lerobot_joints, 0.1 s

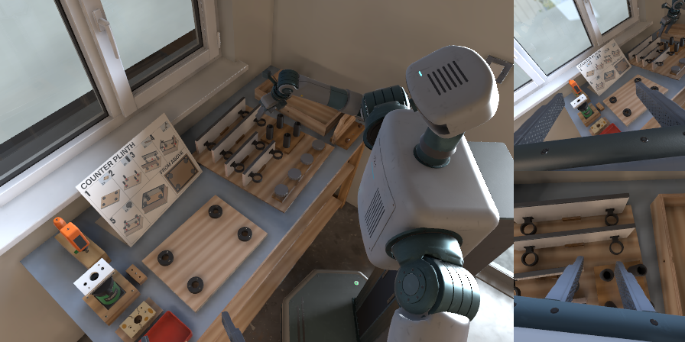R joints -21 45 32 124 -146 96 49, 390 -640 180, 31 -34 -89, -75 -66 -1, 56. L joints 27 58 16 121 -69 81 -31, 506 321 546, 44 -80 -41, -90 -38 -21, 128. Torso joints 835. Base. Camera 383 482 1205, 2 -62 -78, -100 -4 0
{"right_j1.pos": -21.3, "right_j2.pos": 45.3, "right_j3.pos": 32.2, "right_j4.pos": 124.0, "right_j5.pos": -146.1, "right_j6.pos": 95.9, "right_j7.pos": 48.6, "right_grip.pos": 44, "left_j1.pos": 26.5, "left_j2.pos": 58.0, "left_j3.pos": 16.3, "left_j4.pos": 121.4, "left_j5.pos": -69.1, "left_j6.pos": 81.1, "left_j7.pos": -31.2, "left_grip.pos": 100, "t1.pos": 835.4, "forward.pos": 0.0, "left.pos": 0.0, "turn_left.pos": 0.0}

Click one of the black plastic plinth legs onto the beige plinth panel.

{"right_j1.pos": -23.1, "right_j2.pos": 43.0, "right_j3.pos": 31.2, "right_j4.pos": 118.8, "right_j5.pos": -149.5, "right_j6.pos": 92.4, "right_j7.pos": 50.7, "right_grip.pos": 44, "left_j1.pos": 26.6, "left_j2.pos": 58.0, "left_j3.pos": 16.2, "left_j4.pos": 121.4, "left_j5.pos": -69.1, "left_j6.pos": 81.1, "left_j7.pos": -31.2, "left_grip.pos": 100, "t1.pos": 835.2, "forward.pos": 0.0, "left.pos": 0.0, "turn_left.pos": 0.0}
